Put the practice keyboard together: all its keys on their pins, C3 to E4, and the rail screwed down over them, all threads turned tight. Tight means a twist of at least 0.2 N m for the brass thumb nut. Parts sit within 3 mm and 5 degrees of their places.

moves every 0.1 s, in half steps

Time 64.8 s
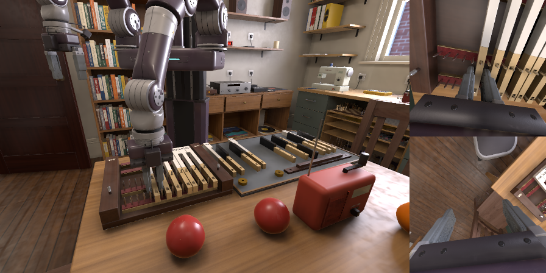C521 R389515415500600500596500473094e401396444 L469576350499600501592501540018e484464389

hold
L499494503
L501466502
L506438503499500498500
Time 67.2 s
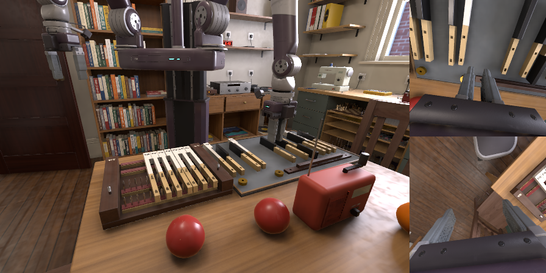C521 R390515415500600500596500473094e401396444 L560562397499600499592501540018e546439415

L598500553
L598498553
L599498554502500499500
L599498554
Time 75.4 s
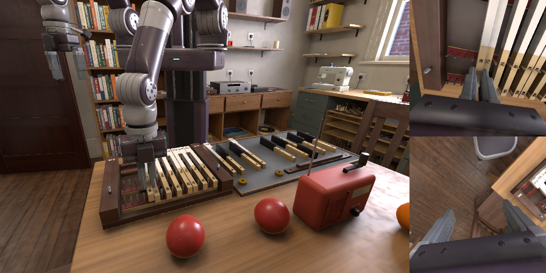C521 R389515415500600500596500473094e401396444 L465573349499600501592501539012e482462390

hold
hold
L502496504
L502472504500500500500
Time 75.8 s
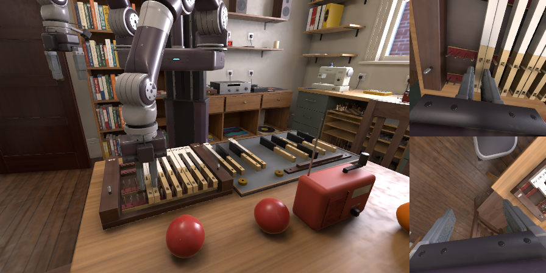C521 R389515415500600500596500473094e401396444 L465573349499600501592501539018e482462390

L506444503499500498500
L530442523498500496500
L557458540
L577478552500500500500
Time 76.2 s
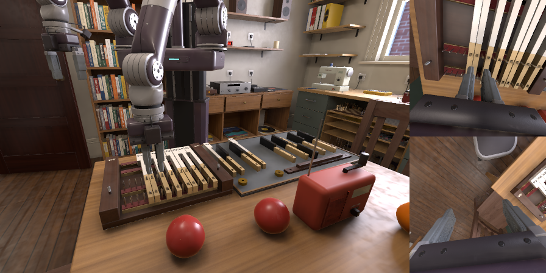C521 R389515415500600500596500473094e401396444 L472563353500600500592500539018e485450393

L586492556
L588498560
L588498560
L588498560
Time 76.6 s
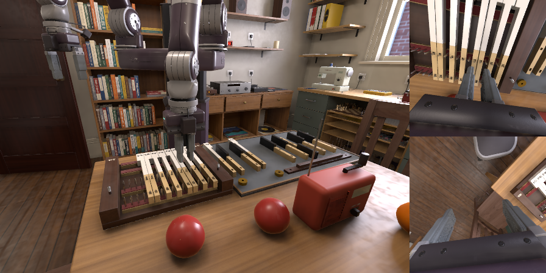C521 R390515415500600500596500473094e401396444 L490562365500600500592501539018e496443396

L588498560e556484520
L585498559502502499500e558488524
L585500559
L582512557
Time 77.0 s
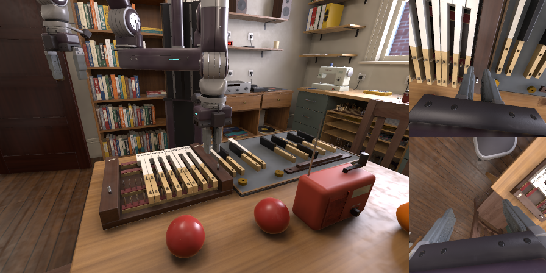C521 R390515415500600500596500473094e401396444 L506562376499600500592501539018e509439400

L572528550
L550548535
L530558523
L515538510
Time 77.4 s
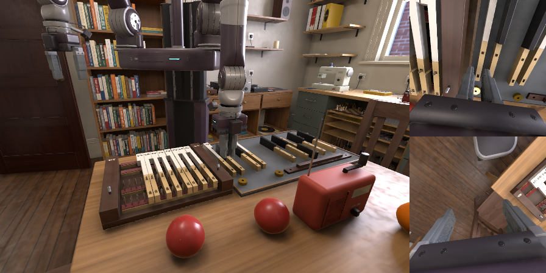C521 R390515415500600500596500473094e401396444 L520572385500600501592500539018e517447400

L504512503
hold
hold
L500512504
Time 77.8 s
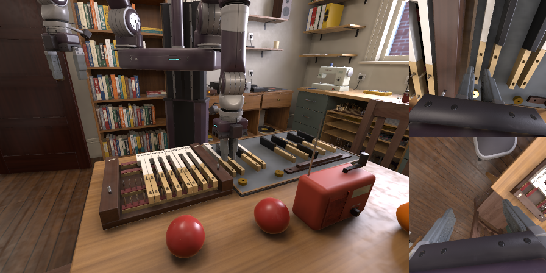C521 R390515415500600500596500473094e401396444 L520573385500600500592499539018e518448400

L499526507
L499534507
L499532503498498501500
L499518503
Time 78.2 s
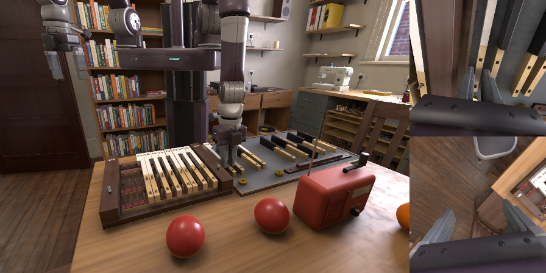C521 R390515415500600500596500473094e401396444 L520580386500600500592500539018e518455398

L501504502
hold
hold
L499498503500500500482
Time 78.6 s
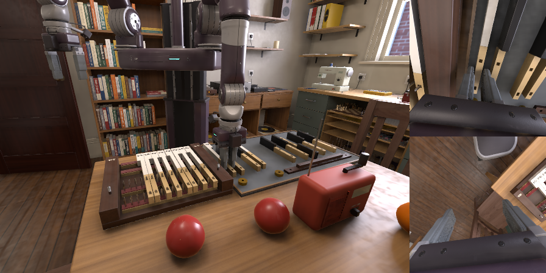C521 R390515415500600500596500473094e401396444 L520581386500600500592500540018e518455398

hold
hold
hold
L500492500
L500464500
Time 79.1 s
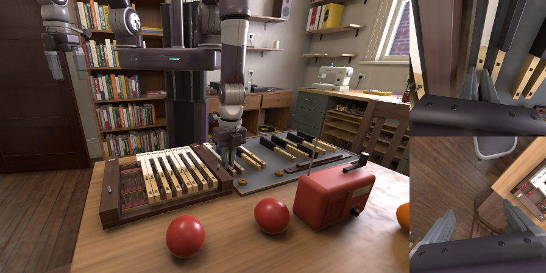C521 R390515415500600500596500473094e401396444 L520580386500600500592500540011e518455398

L498432501
L492412497
L481410490
L454430472
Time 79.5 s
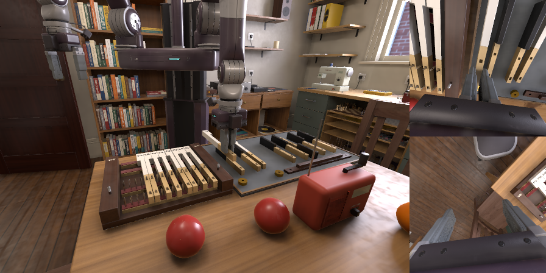C521 R390515415500600500596500473094e401396444 L518564385500600499592500540011e516439402

L427458455
L410482445
L404496442
L401500441
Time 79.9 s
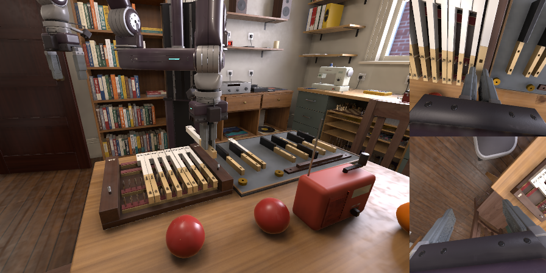C521 R389515415500600500596500473094e401396444 L501559374501600500592499540011e503437399

L402500443498502501500
L405500444
L404500442
L403500440
